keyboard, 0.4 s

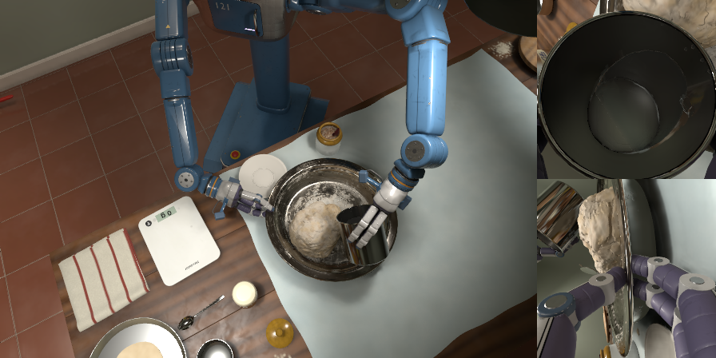R -51 944 373, 91 25 -32, -25 97 3, 0, tips 0 -7 145, 12 8 146, -12 6 146. L 181 841 276, -44 78 -44, 42 61 67, 94, tips 0 57 145, 12 -54 146, -12 -54 147. Camera 997, -5 90 44, 100 5 0

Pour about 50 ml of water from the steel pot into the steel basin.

L> d1 f1 x15
